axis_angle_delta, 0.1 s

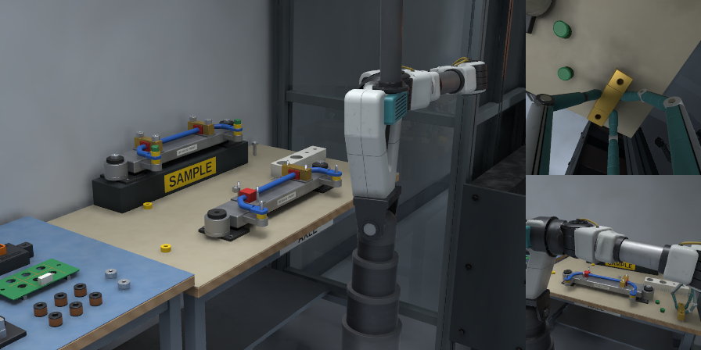R 219 -673 863, 0 0 -100, -23 -97 0, 32, tips 0 -28 199, 17 10 198, -17 10 198. Base. Camera -466 1726 1648, 40 -86 -32, -91 -42 0

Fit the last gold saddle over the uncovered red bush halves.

position: 0.6 1.6 3.7; rotation: -0.04 -0.98 -0.21 0.1; gripper: 1.7; thumb: 0.0 1.2 -0.3; index: -0.2 -0.8 -0.2; middle: 0.1 -0.8 -0.2
base: 0.0 0.0 0.0
